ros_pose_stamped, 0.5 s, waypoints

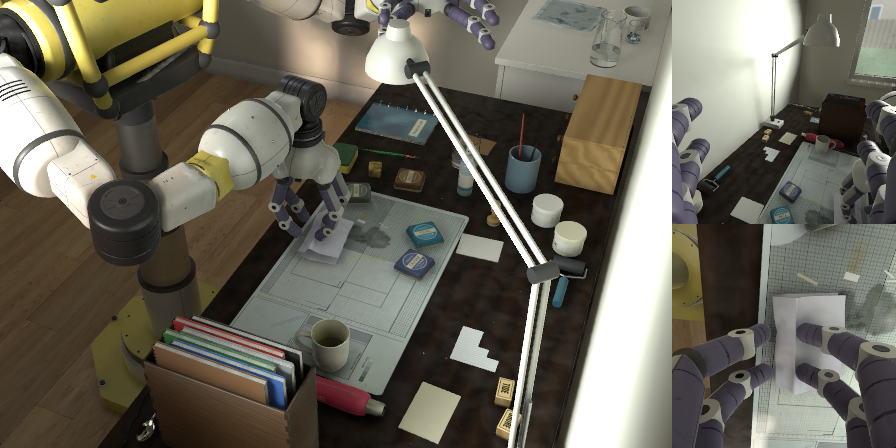R 534 57 794, 4 1 -100, 93 36 4, 31, tips 29 -28 235, 29 29 234, -29 29 234, -29 -29 235. L 663 350 1210, 61 -79 -7, -79 -61 3, 202, tips 29 117 235, 29 -117 234, -29 -117 234, -29 117 234. Camera 1443 -1003 1953, -48 60 -64, 79 61 -1
right_pose: {position: {x: 0.5337, y: 0.0570, z: 0.7943}, orientation: {x: 0.566, y: 0.824, z: 0.017, w: 0.012}}
right_gripper: {position: 0.0315}
right_thumb: {thumb_x: 0.0291, thumb_y: -0.0284, thumb_z: 0.2350}
right_index: {index_x: 0.0295, index_y: 0.0286, index_z: 0.2344}
right_middle: {middle_x: -0.0295, middle_y: 0.0285, middle_z: 0.2344}
right_ring: {ring_x: -0.0295, ring_y: -0.0289, ring_z: 0.2346}
left_pose: {position: {x: 0.6631, y: 0.3496, z: 1.2100}, orientation: {x: 0.661, y: -0.314, z: 0.608, w: 0.308}}
left_gripper: {position: 0.2017}
left_thumb: {thumb_x: 0.0295, thumb_y: 0.1169, thumb_z: 0.2345}
left_index: {index_x: 0.0295, index_y: -0.1169, index_z: 0.2345}
left_middle: {middle_x: -0.0295, middle_y: -0.1169, middle_z: 0.2345}
left_ring: {ring_x: -0.0295, ring_y: 0.1169, ring_z: 0.2345}

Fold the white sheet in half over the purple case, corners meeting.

right_pose: {position: {x: 0.5360, y: 0.0573, z: 0.7866}, orientation: {x: 0.561, y: 0.815, z: 0.117, w: 0.082}}
right_gripper: {position: 0.0289}
right_thumb: {thumb_x: 0.0291, thumb_y: -0.0269, thumb_z: 0.2350}
right_index: {index_x: 0.0295, index_y: 0.0277, index_z: 0.2345}
right_middle: {middle_x: -0.0295, middle_y: 0.0275, middle_z: 0.2345}
right_ring: {ring_x: -0.0295, ring_y: -0.0279, ring_z: 0.2347}
left_pose: {position: {x: 0.6628, y: 0.3499, z: 1.2104}, orientation: {x: 0.661, y: -0.313, z: 0.608, w: 0.309}}
